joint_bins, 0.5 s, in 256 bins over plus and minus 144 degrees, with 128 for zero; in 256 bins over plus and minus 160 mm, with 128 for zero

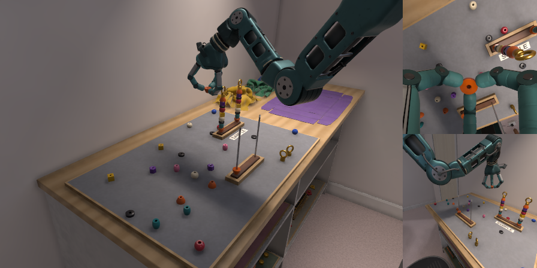R joints 23 28 96 32 -89 129, 572 -151 214, 18 -9 -98, -82 -56 -10, 20, tips 0 -19 136, 15 9 135, -16 9 135. Torso joints 763. Base. Camera 45 607 510, 53 -73 -44, -80 -59 2

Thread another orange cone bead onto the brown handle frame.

134 115 151 129 118 133 10 128 128 128 128 128 128 128 128 128 128 128 128 128
